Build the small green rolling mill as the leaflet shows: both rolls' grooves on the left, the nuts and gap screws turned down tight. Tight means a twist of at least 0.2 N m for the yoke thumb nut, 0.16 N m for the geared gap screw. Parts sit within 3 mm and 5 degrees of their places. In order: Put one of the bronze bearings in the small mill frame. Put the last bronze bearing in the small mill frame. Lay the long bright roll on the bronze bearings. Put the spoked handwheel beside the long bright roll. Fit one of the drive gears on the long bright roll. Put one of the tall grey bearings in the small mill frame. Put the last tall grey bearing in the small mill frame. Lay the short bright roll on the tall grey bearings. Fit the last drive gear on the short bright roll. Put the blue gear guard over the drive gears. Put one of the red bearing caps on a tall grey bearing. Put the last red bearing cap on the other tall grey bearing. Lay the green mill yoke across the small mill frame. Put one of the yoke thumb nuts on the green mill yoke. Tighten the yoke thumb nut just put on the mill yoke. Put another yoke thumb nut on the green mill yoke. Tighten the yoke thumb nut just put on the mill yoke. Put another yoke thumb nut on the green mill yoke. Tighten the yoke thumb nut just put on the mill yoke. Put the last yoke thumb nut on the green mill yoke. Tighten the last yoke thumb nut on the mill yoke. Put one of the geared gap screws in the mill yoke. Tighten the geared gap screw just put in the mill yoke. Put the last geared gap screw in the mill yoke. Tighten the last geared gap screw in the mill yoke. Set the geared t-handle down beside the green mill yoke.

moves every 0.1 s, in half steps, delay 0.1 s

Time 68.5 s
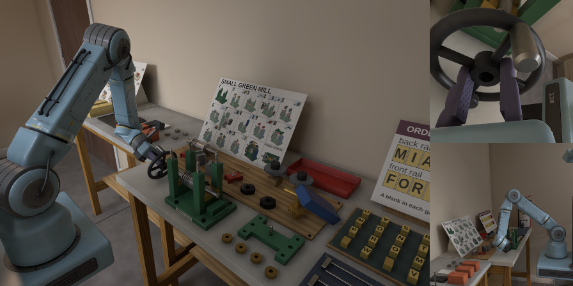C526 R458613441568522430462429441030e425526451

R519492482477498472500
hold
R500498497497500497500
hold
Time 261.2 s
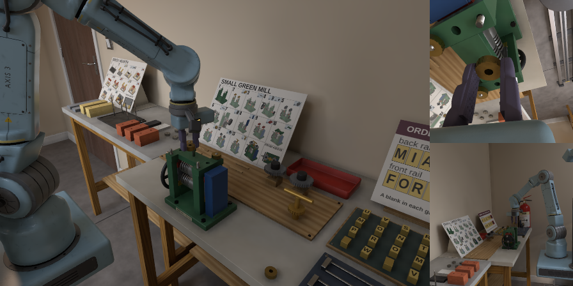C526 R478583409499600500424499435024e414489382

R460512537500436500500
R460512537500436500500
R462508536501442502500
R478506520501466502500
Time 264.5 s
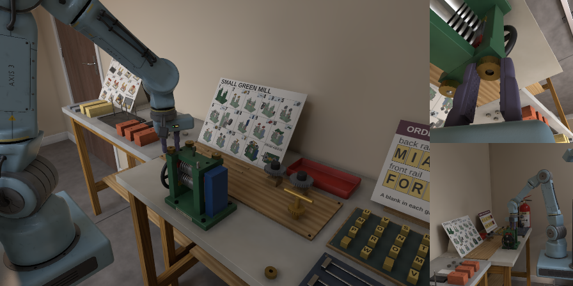C526 R466591422499600500401499483023e413489385

R501500507498598501500
R502500506498596501500
R505500506498596501500
R505500506498598501500
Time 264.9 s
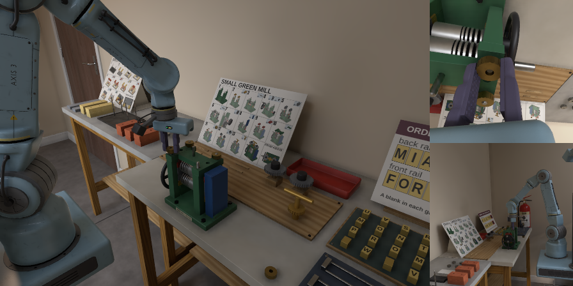C526 R466591424500600500416500554023e414489387

R505500503498600501500
R507498502500600503500
R508498501500602503500
R507500499498602501500
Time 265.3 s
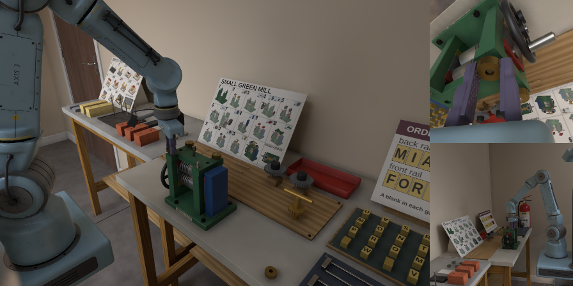C526 R468591425499600500476500597023e415490389

R507498497498602501500
R507498497500606503500
R506498495500604503500
R505498493500604503500
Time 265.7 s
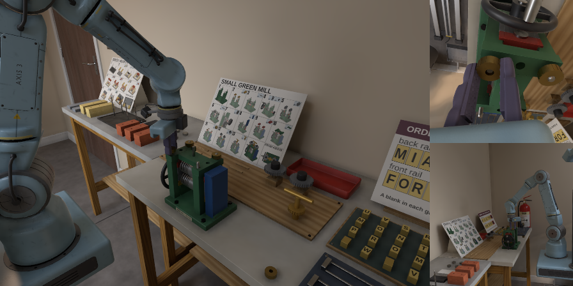C526 R470591425499600500552501586023e415490390

R504498492498606501500
R502498490500606503500
R500498490500604503500
R500498490500606503500
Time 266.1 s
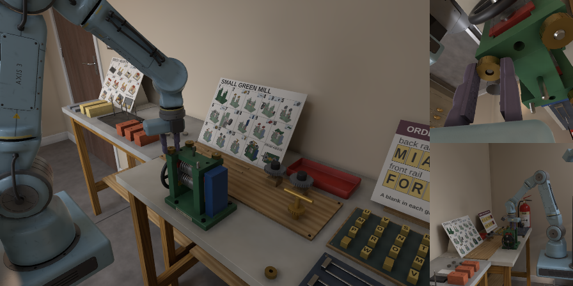C526 R471591423499600500598501522023e415490391

R497500490500604503500
R495500491498602501500
R494500492500600503500
R492500493500600503500
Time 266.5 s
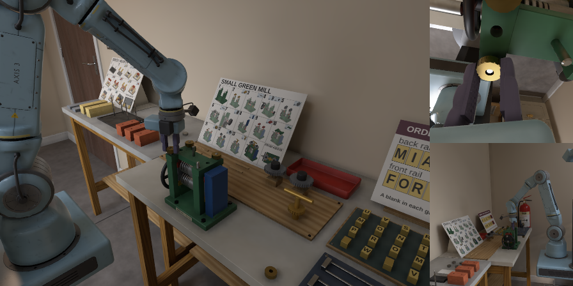C526 R471591420499600500584501446023e413489392

R493498495498584501510
R499498493500546500509
R503498495501498502500
R509498498500446500500
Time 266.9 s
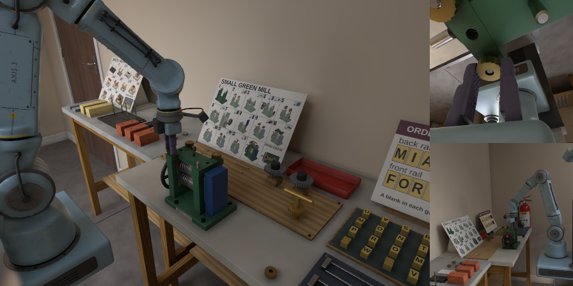C526 R470591420499600500550501414023e412489392

R512498503502412499500e513502494
R510498510502400499500e515502493
R507500512500396500500
R503500513500396500500
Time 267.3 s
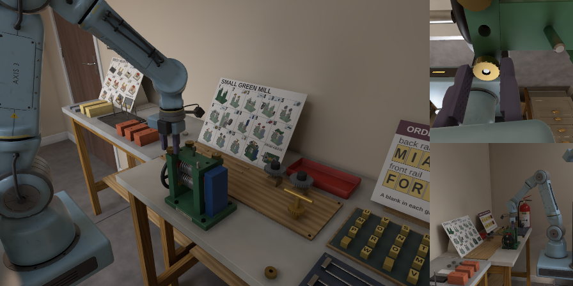C526 R472591421499600500592501461032e415490391

R501500514500394500500
R498500514500394500500
R496500514502396499500
R493500511502396499500
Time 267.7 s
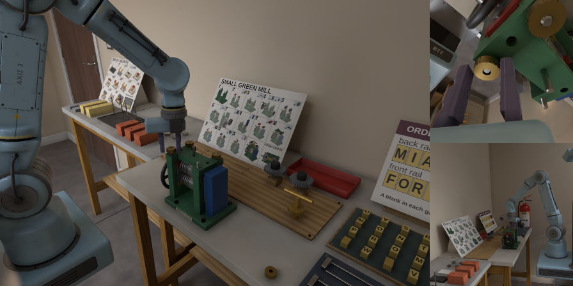C526 R472591424498600500592502539032e416490391

R490500510500396500500
R489500509500396500500
R487500506500398500500
R487500503502396499500
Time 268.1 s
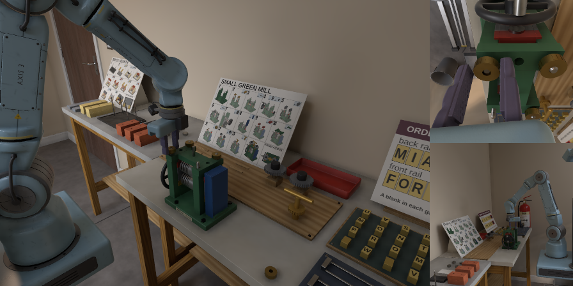C526 R470591426498600500536501593032e416490390

R486500501502396499500
R486500498500398500500
R488498494500400500500
R489500493502402499500
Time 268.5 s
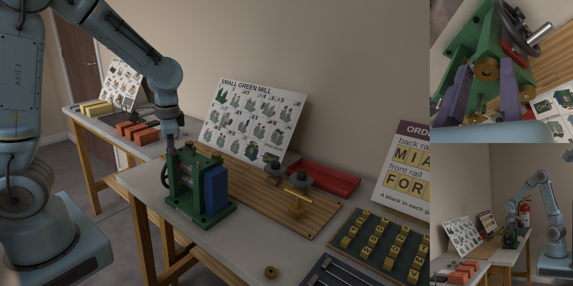C526 R467591426498600500459500591032e414489388

R490500490502404499500
R491500489500404500500
R494500489500404500500
R496500488502404499500
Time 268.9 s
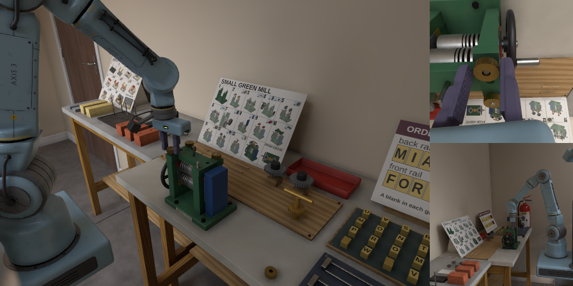C526 R465591424498600500409499540032e413489387

R500500487502406499500
R502500486502406499500
R503500488502404499500e503500488
R506500488500406500500
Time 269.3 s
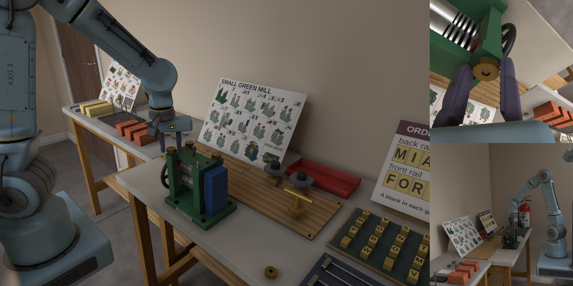C526 R465591421499600500405499469032e412488385

R508500488500404500500
R509500492502404499500
R511500494502406499500
R513500497500404500500
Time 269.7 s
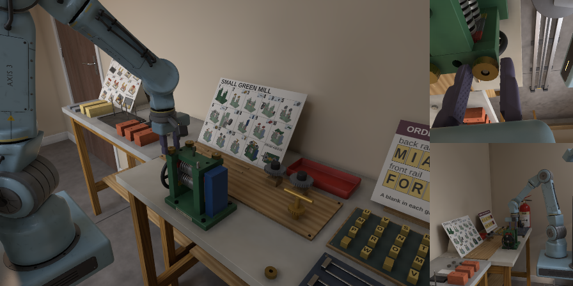C526 R466591419499600500449500414032e414489383

R513500500500402500486
R508500504500428500500
R504500505500468500500
hold
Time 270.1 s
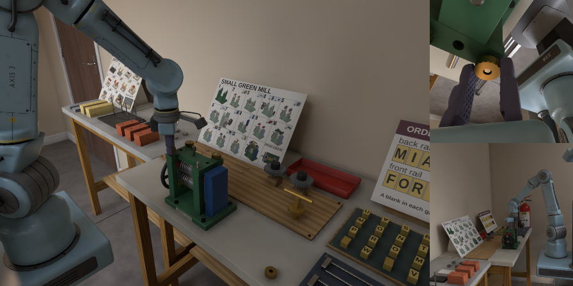C526 R469591419499600500506500400025e416489382

hold
hold
R498500501500508500490
R496500501500542500500
